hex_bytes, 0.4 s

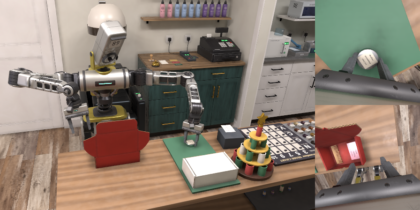R -358 723 1168, 18 97 -13, -95 14 -27, 70. L 219 877 1306, -7 99 -12, -88 0 47, 54. Base. Camera 906, 1 44 90, 100 -3 0

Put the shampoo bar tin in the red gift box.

8008008008008008005CC8A585E56A7F37FF855883800800800
